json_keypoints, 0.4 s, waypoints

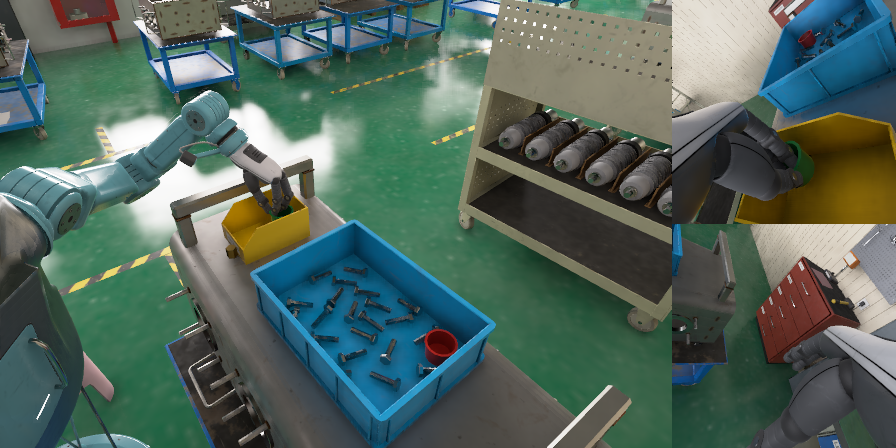R 373 -330 1129, 0 0 -100, 100 0 0, 96, tips 15 -12 123, 21 106 124, 4 106 125. L 421 462 891, 10 -2 -99, -98 17 -10, 1, tips 16 -39 125, 21 -54 126, 4 -56 125. Camera 675 -197 1408, -14 77 -63, 99 17 -1
{"right": {"points": [372.7, -329.8, 1248.9, 314.7, -329.8, 1128.9, 430.7, -329.7, 1128.9], "thumb": [15.0, -12.0, 123.1], "index": [21.2, 105.6, 124.3], "middle": [4.0, 106.3, 125.3]}, "left": {"points": [409.0, 464.3, 1010.7, 410.9, 464.0, 890.2, 431.4, 460.4, 892.4], "thumb": [15.6, -38.8, 124.5], "index": [21.5, -53.8, 125.5], "middle": [3.7, -55.6, 125.2]}}

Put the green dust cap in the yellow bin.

{"left": {"points": [409.1, 464.4, 984.1, 411.5, 464.0, 863.7, 431.1, 460.6, 865.8], "thumb": [16.4, -48.3, 121.5], "index": [21.0, -48.2, 123.5], "middle": [3.9, -52.0, 123.5]}}
